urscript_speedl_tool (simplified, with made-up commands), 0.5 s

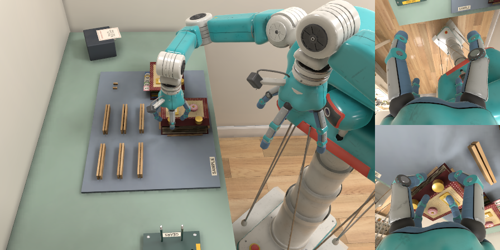R -26 803 733, 1 100 0, -10 0 100, 58, tips 0 -35 124, 36 0 123, 0 36 123, -34 0 123. L 215 486 432, 0 100 0, -65 0 76, 126, tips 0 73 123, 73 0 123, 0 -73 123, -73 0 123. Base. Camera 883, 2 75 66, 100 -3 0

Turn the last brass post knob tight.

right: speedl(in_tool([0.001, -0.003, -0.178, 0.00, 0.00, 0.00]), a=5)
right: rq_move(132)
right: set_thumb([0.000, 0.000, 0.000])
right: set_index([-0.003, 0.000, 0.001])
right: set_middle([0.000, -0.009, 0.002])
right: set_ring([0.000, 0.000, 0.000])
left: speedl(in_tool([0.000, 0.000, 0.000, 0.00, 0.00, 0.00]), a=5)
left: rq_move(0)
left: set_thumb([0.000, 0.000, 0.000])
left: set_index([0.000, 0.000, 0.000])
left: set_middle([0.000, 0.000, 0.000])
left: set_ring([0.000, 0.000, 0.000])
set_base([0.000, 0.000, 0.000])
